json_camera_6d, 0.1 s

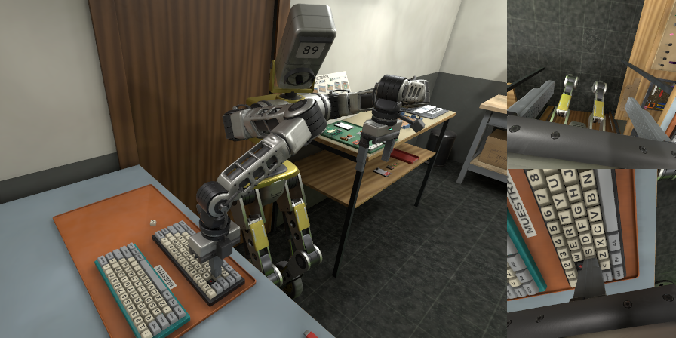R -91 247 735, -4 88 47, 74 -29 61, 0. L 342 -21 861, -4 88 47, -82 24 -52, 110. Base. Camera 619, 4 -88 -47
{"right": {"position": [-0.091, 0.247, 0.735], "rotation": [-0.669, -0.373, 0.644, 0.742, -0.287, 0.605], "gripper": 0.000}, "left": {"position": [0.342, -0.021, 0.861], "rotation": [0.574, 0.410, -0.709, -0.817, 0.242, -0.523], "gripper": 0.110}, "base": [0.000, 0.000, 0.000]}

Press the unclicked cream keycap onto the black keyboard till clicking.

{"right": {"position": [-0.091, 0.253, 0.738], "rotation": [-0.669, -0.373, 0.643, 0.742, -0.288, 0.605], "gripper": 0.000}, "left": {"position": [0.342, -0.021, 0.861], "rotation": [0.574, 0.410, -0.709, -0.817, 0.242, -0.523], "gripper": 0.110}, "base": [0.000, 0.000, 0.000]}
